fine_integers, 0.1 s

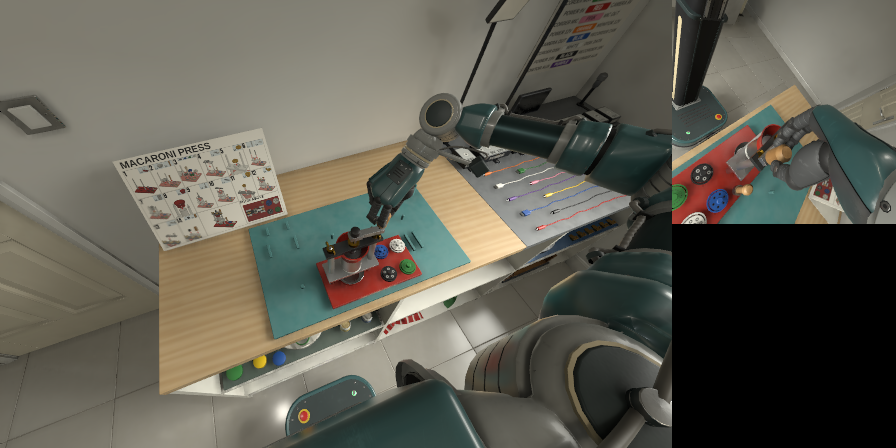R 399 -254 295, 5 6 -100, -34 94 4, 16, tips 15 31 124, 24 61 125, 6 62 125, -10 43 56, -22 42 50. Base. Camera 120 -31 764, 53 -20 -83, -36 -93 0
39899,-25361,29517,-5392,30382,742,1577,1515,3067,12376,2393,6105,12530,625,6184,12489,-1027,4284,5553,-2209,4226,5049,0,0,0

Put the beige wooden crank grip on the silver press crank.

39998,-25263,28958,-5399,30374,743,105,1706,4570,11903,2218,5139,12219,587,5403,12181,-1061,4232,5584,-2168,4227,5039,1,3,0
